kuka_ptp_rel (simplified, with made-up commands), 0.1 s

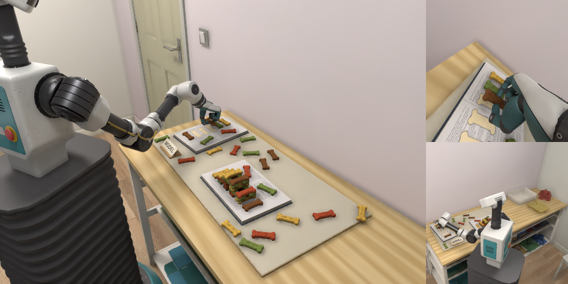R joints 42 -6 67 -24 -73 31, 650 -234 46, 0 -1 -100, 88 -47 0, 7, tips 18 31 106, 18 62 107, 7 44 64, -10 42 57, -21 41 52. Torso joints 320. Base. Camera -503 -897 734, 75 43 -51, 47 -88 -5

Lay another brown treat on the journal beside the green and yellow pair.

PTP_REL {A1 -1.27, A2 -0.26, A3 0.95, A4 -1.10, A5 1.86, A6 0.50}
GRIP(0.0)
